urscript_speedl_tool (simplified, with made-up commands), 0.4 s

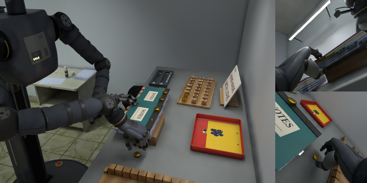R -11 609 737, 0 100 0, 100 0 -5, 24, tips 15 20 124, 15 74 126, 6 43 74, -10 41 66, -22 39 59. L -25 585 988, 93 20 -30, -19 98 6, 35, tips 15 -22 124, 22 -72 125, 5 -72 124, -11 -43 56, -22 -42 51. Base. Camera 1433, -1 45 89, 100 2 0

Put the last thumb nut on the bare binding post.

right: speedl(in_tool([0.000, -0.001, 0.009, 0.00, 0.00, 0.00]), a=5)
right: rq_move(192)
right: set_thumb([0.000, 0.000, 0.000])
right: set_index([0.000, -0.002, 0.000])
right: set_middle([0.000, 0.000, 0.000])
right: set_ring([0.000, 0.000, 0.000])
right: set_little([0.000, 0.000, 0.000])
left: speedl(in_tool([0.000, 0.000, 0.000, 0.00, 0.00, 0.00]), a=5)
left: rq_move(203)
left: set_thumb([0.002, 0.000, -0.003])
left: set_index([0.000, 0.000, 0.000])
left: set_middle([0.000, 0.000, 0.000])
left: set_ring([0.000, 0.000, 0.000])
left: set_little([0.000, 0.000, 0.000])
set_base([0.000, 0.000, 0.000])
